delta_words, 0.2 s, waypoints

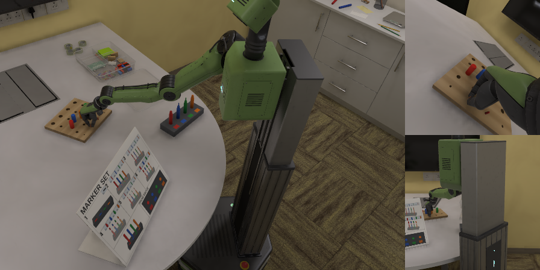R -434 1214 1256, 0 100 0, -96 0 27, 0, tips 14 38 124, 16 53 125, 7 43 70, -10 40 62. Base. Camera 1247, 6 70 71, 100 -8 0

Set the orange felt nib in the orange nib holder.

R left 1 tipaway 0t501508498i501493497m500500497r500500497 B500500500
